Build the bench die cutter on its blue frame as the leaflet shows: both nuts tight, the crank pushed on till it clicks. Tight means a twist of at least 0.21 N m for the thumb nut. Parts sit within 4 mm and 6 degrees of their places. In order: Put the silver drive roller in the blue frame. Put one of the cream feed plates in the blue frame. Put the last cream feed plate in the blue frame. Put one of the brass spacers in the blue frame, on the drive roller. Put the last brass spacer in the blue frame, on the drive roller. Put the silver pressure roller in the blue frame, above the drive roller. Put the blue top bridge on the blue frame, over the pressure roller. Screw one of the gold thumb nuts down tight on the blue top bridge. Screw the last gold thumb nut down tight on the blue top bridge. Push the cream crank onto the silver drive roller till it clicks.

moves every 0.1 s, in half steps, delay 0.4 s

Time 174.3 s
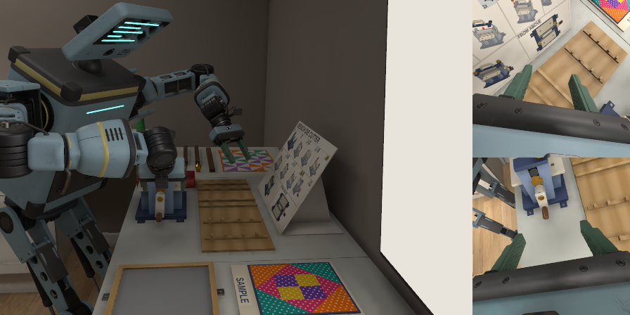C515 R453600530491571570599501512089e390555456 L508598600548571447426500433060e466539701

done
